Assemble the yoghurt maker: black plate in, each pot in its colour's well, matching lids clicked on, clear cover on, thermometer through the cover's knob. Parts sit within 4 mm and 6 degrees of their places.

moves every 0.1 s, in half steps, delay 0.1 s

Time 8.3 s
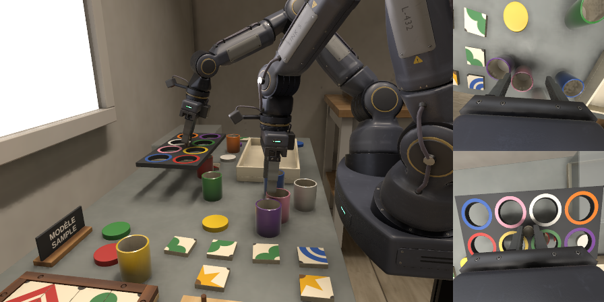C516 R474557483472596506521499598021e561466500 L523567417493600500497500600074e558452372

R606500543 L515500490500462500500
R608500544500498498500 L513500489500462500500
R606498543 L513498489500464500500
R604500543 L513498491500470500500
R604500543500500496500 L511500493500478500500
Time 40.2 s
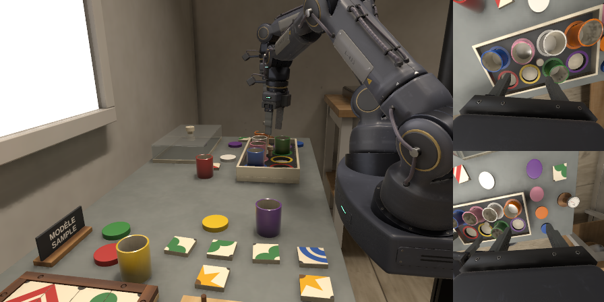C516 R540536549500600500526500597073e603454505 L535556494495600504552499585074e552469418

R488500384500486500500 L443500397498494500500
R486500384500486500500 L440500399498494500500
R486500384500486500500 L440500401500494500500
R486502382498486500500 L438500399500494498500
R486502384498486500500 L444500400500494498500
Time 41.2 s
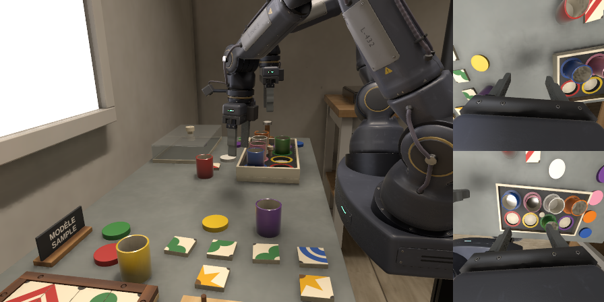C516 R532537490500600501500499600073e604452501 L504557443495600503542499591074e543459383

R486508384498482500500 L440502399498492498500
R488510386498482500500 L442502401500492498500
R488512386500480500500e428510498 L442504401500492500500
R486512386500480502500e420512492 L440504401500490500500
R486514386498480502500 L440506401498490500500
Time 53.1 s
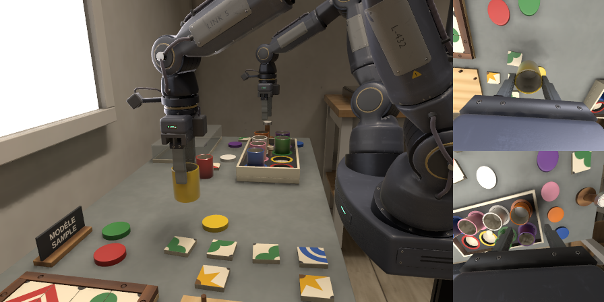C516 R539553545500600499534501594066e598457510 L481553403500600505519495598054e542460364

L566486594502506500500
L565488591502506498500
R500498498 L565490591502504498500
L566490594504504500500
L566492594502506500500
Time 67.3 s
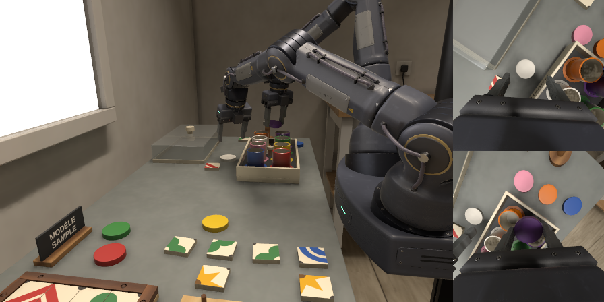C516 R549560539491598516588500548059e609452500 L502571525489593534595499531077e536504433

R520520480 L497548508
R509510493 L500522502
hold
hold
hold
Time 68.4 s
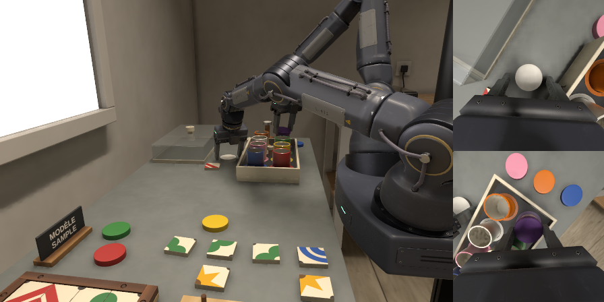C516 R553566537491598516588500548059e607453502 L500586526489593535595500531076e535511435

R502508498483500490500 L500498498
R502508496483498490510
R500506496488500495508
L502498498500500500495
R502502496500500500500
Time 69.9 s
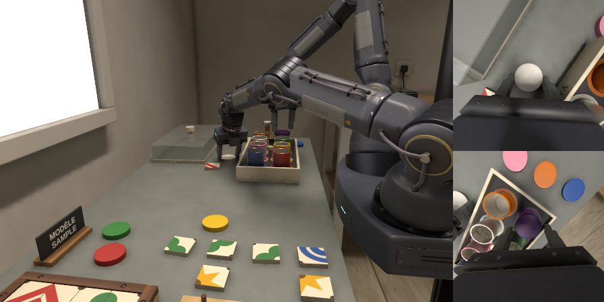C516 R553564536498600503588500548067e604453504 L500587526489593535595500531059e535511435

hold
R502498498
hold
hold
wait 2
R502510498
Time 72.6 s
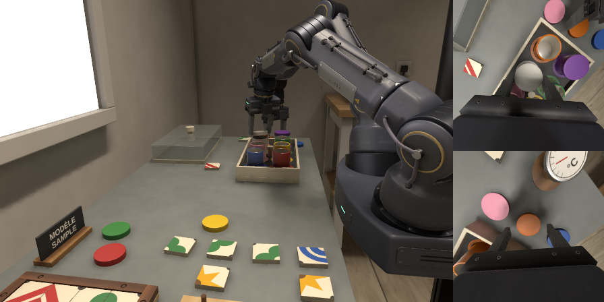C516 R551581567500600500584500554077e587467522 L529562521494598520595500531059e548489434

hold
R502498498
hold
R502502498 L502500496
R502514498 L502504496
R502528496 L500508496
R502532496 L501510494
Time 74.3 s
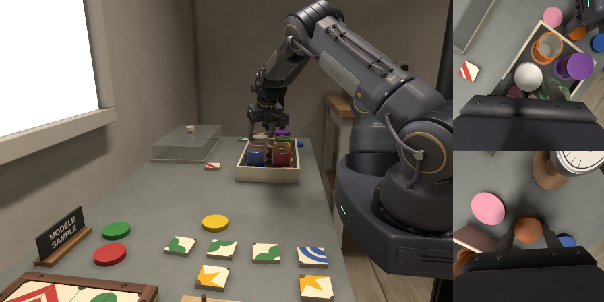C516 R551588567500600500584500554059e584470525 L530566520489593535595499531067e546483427

L502496500
L499484508
L497472514
L497478510
L500492504
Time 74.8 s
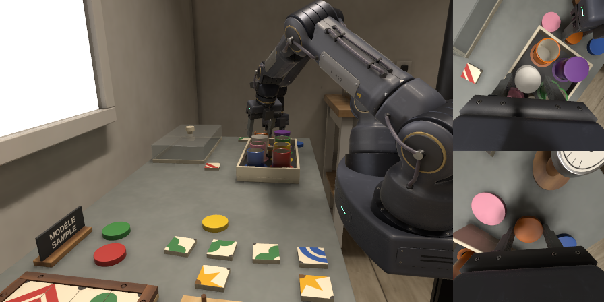C516 R551588567500600500584500554059e584470525 L529563522489593535595499531067e546483428

hold
hold
L500498496500500502479
hold
L502498498
hold
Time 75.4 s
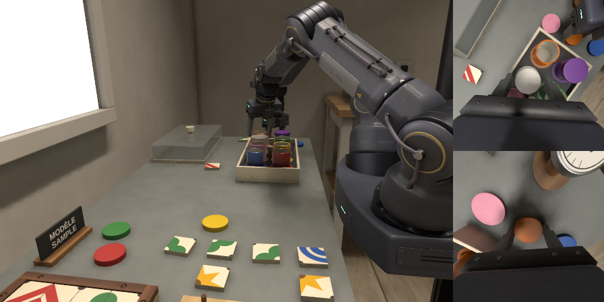C516 R551588566500600500584500554059e584470525 L529563522489593535595500531060e546483428

hold
hold
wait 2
L500516498
L500534498
R502492498 L500540496
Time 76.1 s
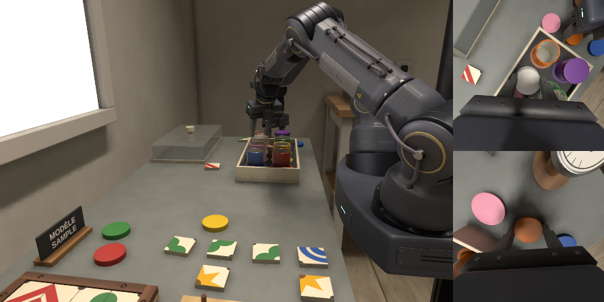C516 R551587566500600500584500554059e584470525 L529564523488593535595500531046e546484429

R500482500 L500546496
R500464500 L500548496
R498448498 L501544494
R495432491 L501522494
R490426485 L501498494496498498531
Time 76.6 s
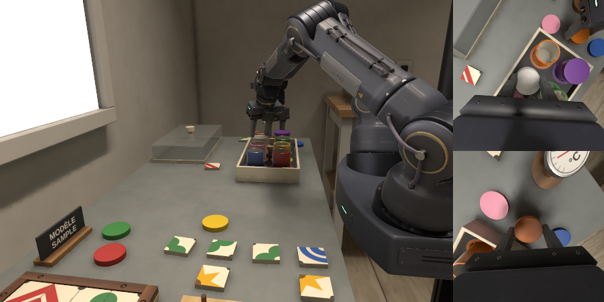C516 R551578566500600500584500554059e587466521 L529564523488592536595500531046e546484429

R485424474 L495488487496496498500
R482428462502500502500 L484480476498490498500
R475440451506500505500 L465476450498484498500
R468452444509500507500 L446478424498478498500
R460470437511500507500 L431484408498478498500
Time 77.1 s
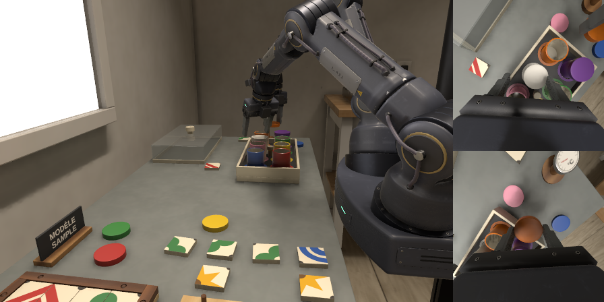C516 R545561556498600504584500554059e594458511 L522561514487594532591499541077e544479422

R461482435511500507500 L428490406498482498500
R461494435509500507500 L426496404498486498500
R462502438509500507500 L428498404496486500500
R471512453 L430498406496486500500
R483520468504498502500 L428498404498484498500e471490437
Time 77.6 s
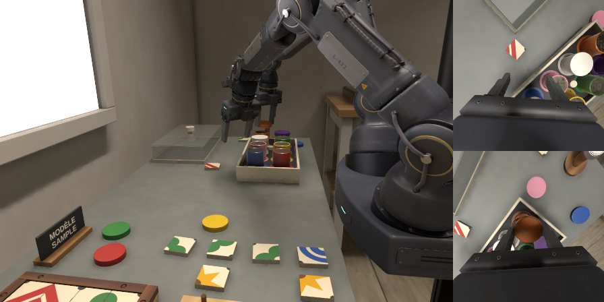C516 R535561542492599512584500554059e596455506 L503559490483594528584499554077e538472406

R494518483502498502500 L428500404498484498500
R499508492 L428500404498486498500
L430500404498486500500
L428502402498486500500
L428504404498486498500
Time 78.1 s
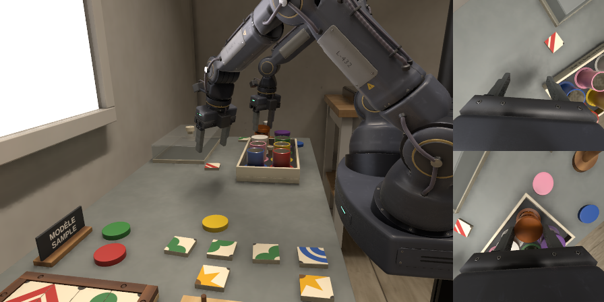C516 R534563540491599513583500555059e594456506 L484560465481595525577498564077e532470390

L428504406498484498500
L426506404498484498500
L430508404496484498500
L430510404496482498500
L428510404498480500500
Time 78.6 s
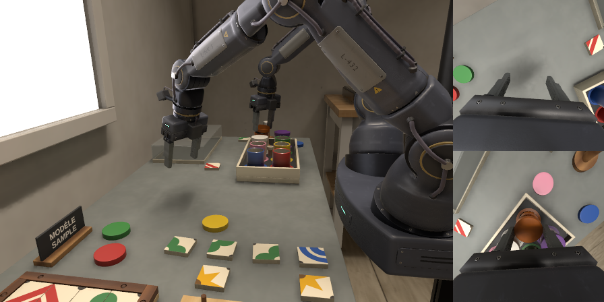C516 R534563540491599513583500555059e594456506 L465562442481596520567498575077e527472379

L428514404498480500500
L430518404496478498500
L430524406496474498500
L431528408496472498500
L435538411496468498500
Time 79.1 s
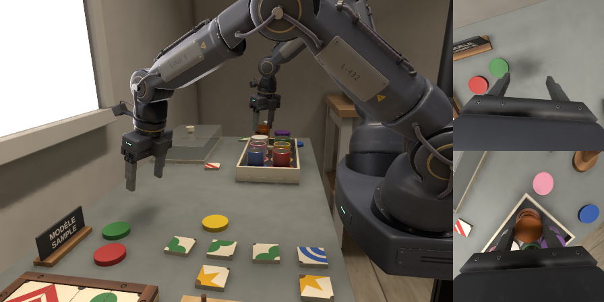C516 R534563540491599513583500555059e595456506 L446567418479597513550499587077e520479373

L440546417496466496500
L456554437496476498500
R500500500 L472554461498488500500
L490536485
L497516494
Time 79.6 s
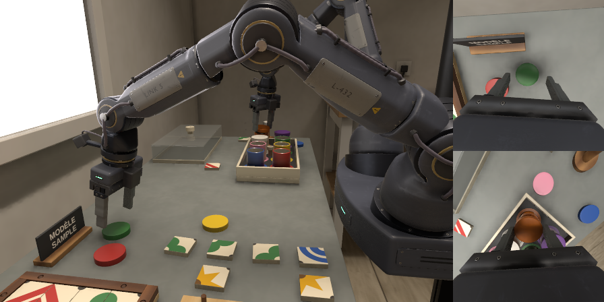C516 R534563540492599513583500555059e594456506 L436580404479598508534500594077e514489372

hold
hold
R502498498
hold
L504498502
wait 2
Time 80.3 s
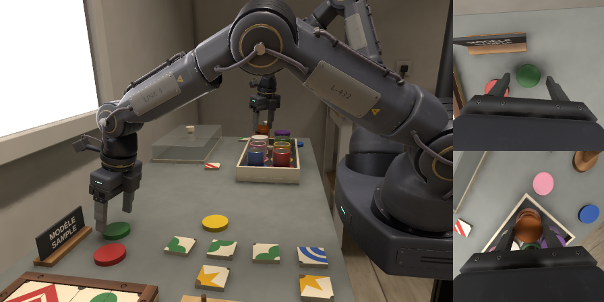C516 R534563540492599513583500555059e594456506 L436580405479597508534500594077e514489372

hold
R502504498 L502516500
R502510500 L502530500
R500512504 L502536498
R497508506 L502528498500500500478
R498504504492500495500 L502516498
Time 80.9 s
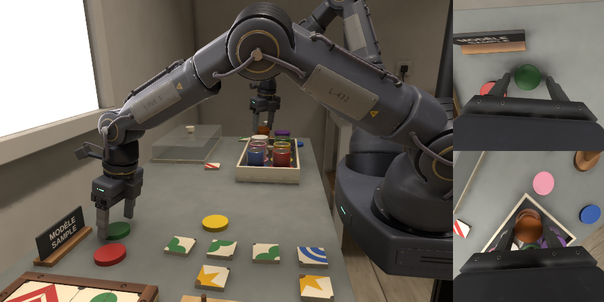C516 R534565540492599513583500555059e593456507 L436586405479598508534500594077e512492373

R500506500487500491500e480514522
R502508498483500488500
R502510496483500488510
R502506496487500493508
hold
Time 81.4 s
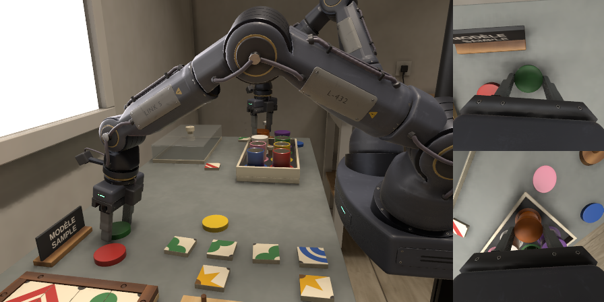C516 R533567540500600501583500555059e588460512 L436587405479598508534500594059e512492373

L502498498500500500495
hold
hold
R502496498
R502482498
R502470498
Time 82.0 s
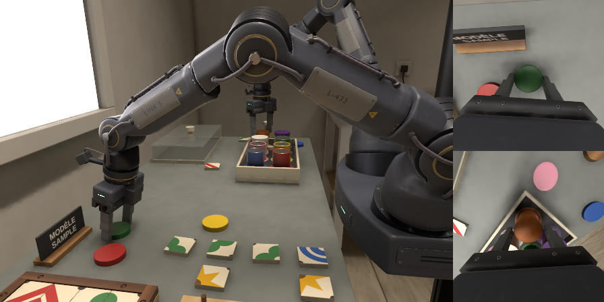C516 R533567540500600499584500555067e588460512 L436587405479598507534500594059e512492373

R500476498
R500492498
hold
R502500500500500500479
hold
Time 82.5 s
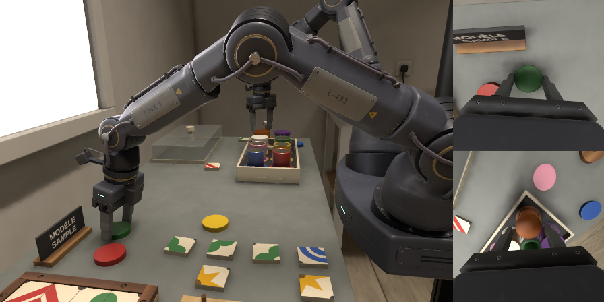C516 R533564540500600499584500555067e590459511 L436587405479598507534500594059e512492373

hold
hold
hold
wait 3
R500512498 L502482500
R500526498 L506462505
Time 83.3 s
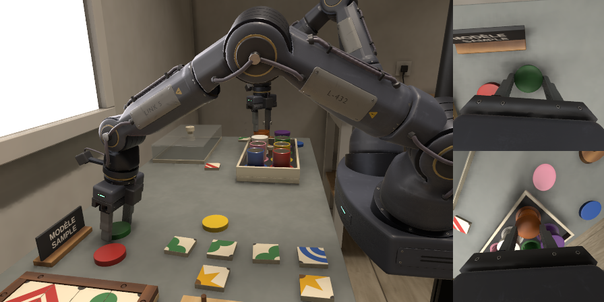C516 R533564540500600499584500555046e589459511 L436587405479598507534500594059e512492373

R502528498 L520436520502500502500e523462496
R502530498 L540424538e534446502
L558426558502502504500
R504528498 L571440572
R504512498 L578456581502502504500
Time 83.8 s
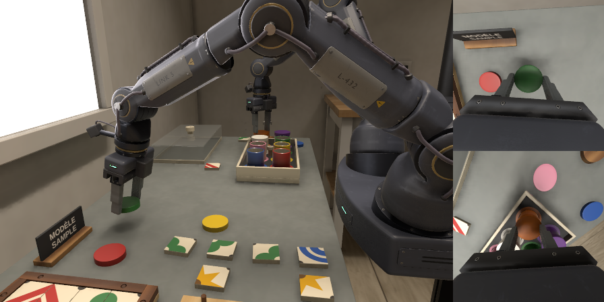C516 R533565540500600500584500555046e588459512 L443572411477597509534500594059e519481374

R504494498500500500531 L582462583502502504500
R510478503500500500500 L584470581
R519466508 L586472580502502502500
R547470529500498500500 L588478582502502504500
R577486548500494500500 L586482582502502504500
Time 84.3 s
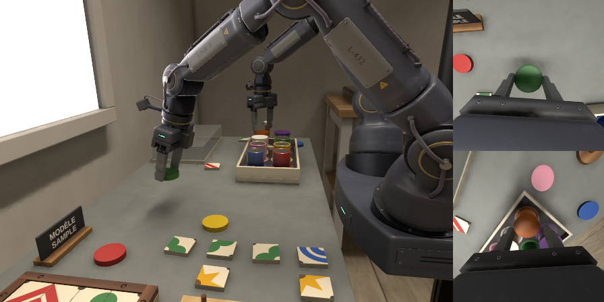C516 R536561542500600500583500555076e593457510 L466563434474596510536500593059e533467384

R596500561500492500500 L586486582502502502500
R600508563500492500500 L586488584
R598518563500492500500 L584492581502502502500
R594530560502490500500 L584492581
R587548555502490500500 L586494582502502502500
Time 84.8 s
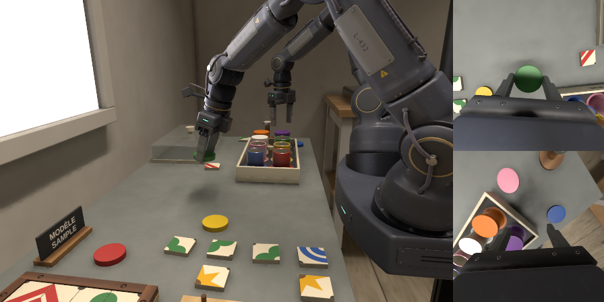C516 R557563556500600499580500560077e600457510 L486560454472595511537500593059e542463393

R575562548500492500500 L586494582
R551570534 L584496579502502502500
R530568517502498500500 L588496584
R512542505 L586498582e536510554
R504518500 L588496584502502502500e536514556
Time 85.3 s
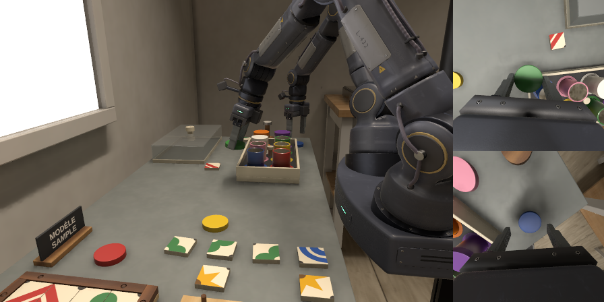C516 R574580567500600500576500565077e597463519 L510559477470595513538500592059e554463409

R500502498 L586498582
L586500582502502502500
L588500582502502502500
L588500582
L586504582502502502500
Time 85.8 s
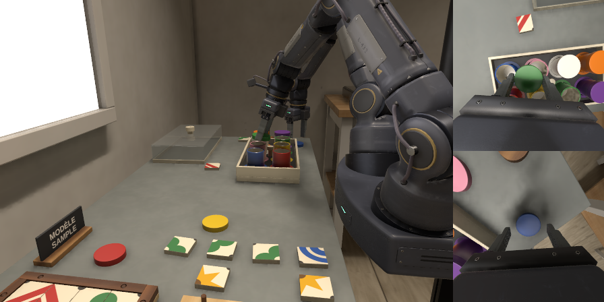C516 R574581567500600500576500565077e597463520 L532559499469594514540500592059e565468424

L584508581502502504500
L571512568
L555514550504502504500
L529512527
L511506509
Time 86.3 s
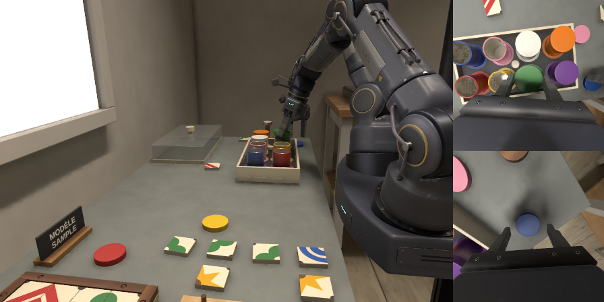C516 R574581567500600500576500565077e597463520 L550562516466593515541500591059e575477435

hold
L500500496
R502498498
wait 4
L500500496
hold
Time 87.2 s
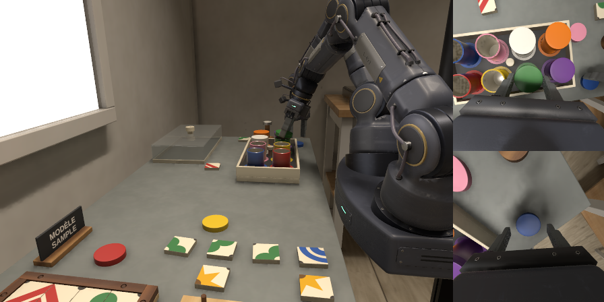C516 R574581567500600500576500565077e597463520 L550563517466593516541500591059e575477435

hold
hold
R502514498 L502502498
R502528496 L502508498
R500534496 L498510500
R500528498500500500478 L494508501498500498500
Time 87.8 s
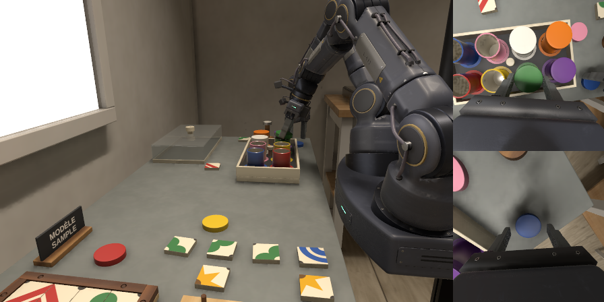C516 R574585567500600500576500565077e595465522 L550564516466593516541500591059e575477436

R502516498 L494506499495500491500
L498508498494500485500
L502506498492500481500
L504508496492500481510
L504506498495500487508
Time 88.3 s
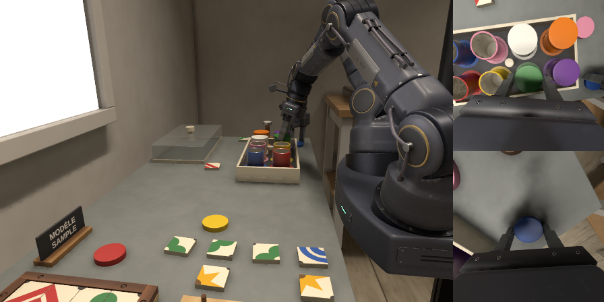C516 R574588567500600500576500565059e594466523 L549566517476597511541500591059e569482438

hold
R500498498500500500496
L500496496
L494482499
L488470503
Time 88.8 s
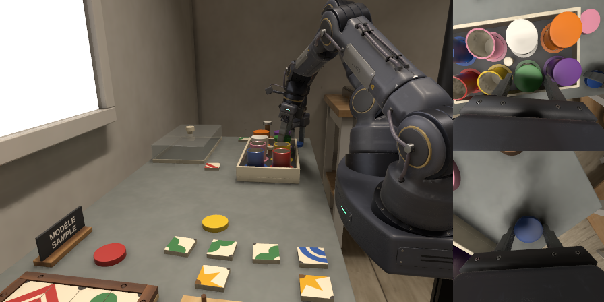C516 R574588567500600500576500565059e594466523 L549567517480597509541500591067e568482438

R502498498 L490476503
L496492500
hold
L502500498500500500479
hold
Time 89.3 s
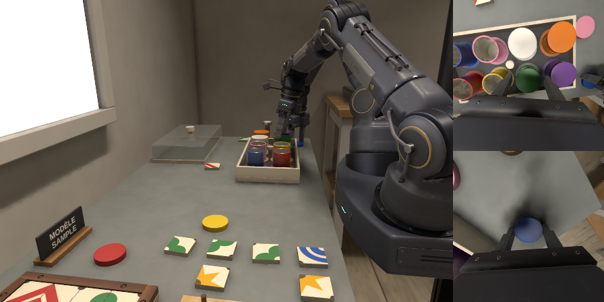C516 R574588567500600500576500565059e594466523 L547563517480597509541500591067e567482437

hold
hold
hold
hold
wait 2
L500516498
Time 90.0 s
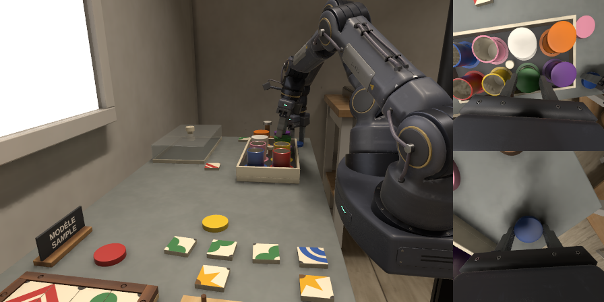C516 R574588567500600500576500565059e594466523 L547564518480598509541500591046e567482438

L500532498
R500490498 L502536498
R500480500 L502542496
R498460498 L502544496
R497442494 L502540496
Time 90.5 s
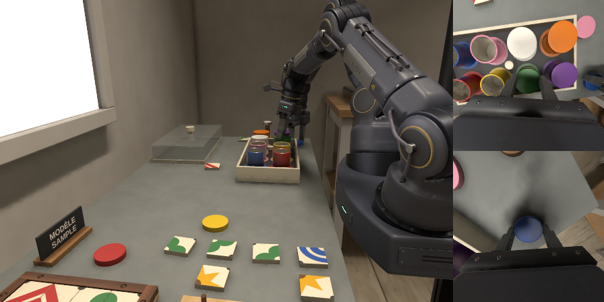C516 R574584566500600500576500565059e595464521 L547565518479597510541500591046e567483438

R492428485 L502520496
R486422476 L501498494498500498531
R480426464500498500500 L496486485498498498500
R473432451502496502500 L489476471500496496500
R468448440504494504500 L474474443500496496500
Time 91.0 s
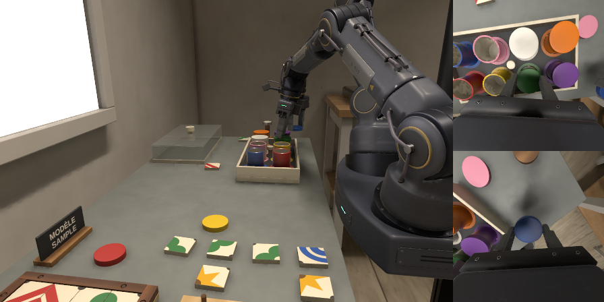C516 R570566560499600501575500566059e603456509 L546563515481598508540500592047e566481436

R463460432504494504500 L461478415499496494500
R459472427504492504500 L449486398498494496500
R458482425504492502500 L449492394498494496500e458450425
R458490425502494504500 L449496394498496496500e460458425
R458496425502494504500 L447498394499496494500
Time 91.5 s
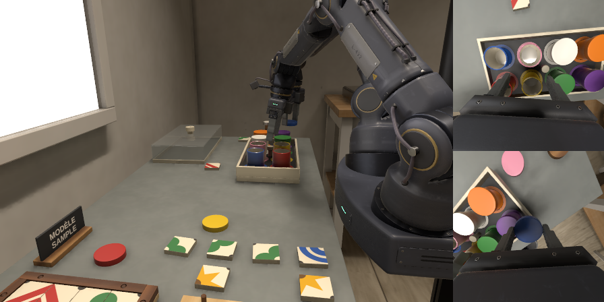C516 R559560542496600504571500570059e609452501 L534560492484599507536499593077e557467418

R458498425502494504500 L447498394498496496500
R458498425504494504500 L449500394498496496500
R458500425504494504500 L449502394498496496500
R458500425504494502500 L449502396498496496500
R458500425502494502500 L447504394496496496500
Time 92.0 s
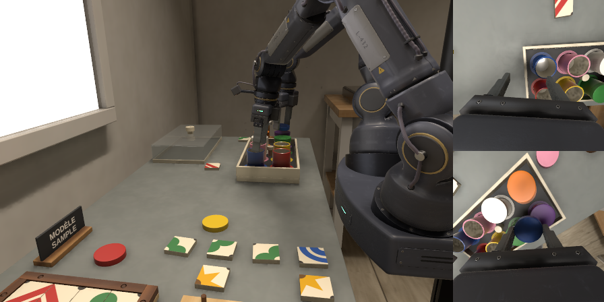C516 R548560523493600507568500574059e610452500 L520560465488599505533499594077e550460399

R458498425502494504500 L449506396496496496500
R458498425504494504500 L449508394498494496500
R458498423504492504500 L449510392498494496500
R460498425502494504500 L449514396498494496500
R460500425502496502500 L449518398497494494500
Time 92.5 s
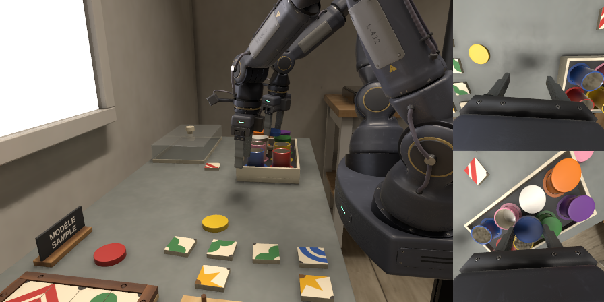C516 R536559505489599509563500577059e604453502 L506563438492600503528499596077e546458383

R458502425502496502500 L451522398497494494500
R457504427502494502500 L453530398497494494500
R459504429502494504500 L454540403497492492500
R461508429504494504500 L457552411497490492500
R468512442504494504500e448510500 L469560436
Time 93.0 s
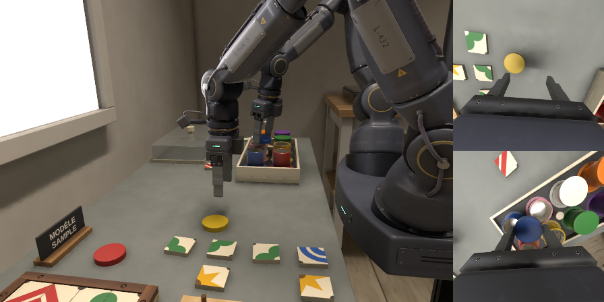C516 R525561486487599511560499580059e591454502 L494572414499600501522500598077e538462373

R478514459502494504500 L482558460498498498500
R488512481 L494538483
R497506492500498502500 L499516494
R502502498
R502500500
